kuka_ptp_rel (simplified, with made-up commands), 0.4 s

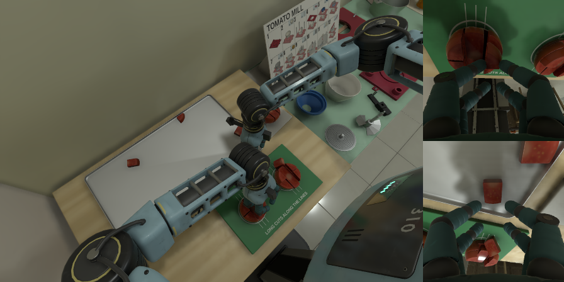R joints 70 29 -104 97 -101 78 -38, 364 -99 889, -21 -8 -97, 33 -94 0, 31, tips 19 -24 131, 19 23 131, -19 23 131, -19 -23 131. L joints 65 28 -103 116 -98 71 6, 222 13 926, -39 -13 -91, 15 -99 7, 15, tips 18 15 131, 19 -17 131, -19 -12 130, -19 12 130. Torso joints 824. Base. Camera 247 207 1554, 31 -29 -90, -64 -76 2

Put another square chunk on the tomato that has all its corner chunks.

R: PTP_REL {A1 -0.80, A2 -0.51, A3 -0.37, A4 -1.18, A5 -0.55, A6 -0.79, A7 -0.36}
R: GRIP(31.0)
L: PTP_REL {A1 -0.75, A2 -0.35, A3 -0.47, A4 -1.27, A5 -0.42, A6 -0.58, A7 -0.81}
L: GRIP(1.0)
